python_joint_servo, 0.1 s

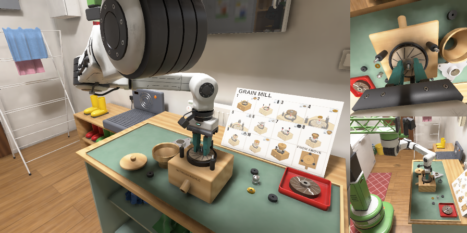R joints -80 76 106 121 -69 -83 -44, 666 96 144, 0 0 -100, 1 100 0, 28. Torso joints 427. Camera 149 -194 516, 73 57 -38, 61 -79 -3
arm.servo_j([-1.388, 1.324, 1.847, 2.106, -1.202, -1.451, -0.766])
arm.gripper.move(0.028)
torso.move(0.427)

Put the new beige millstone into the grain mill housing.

arm.servo_j([-1.386, 1.322, 1.848, 2.104, -1.201, -1.451, -0.765])
arm.gripper.move(0.042)
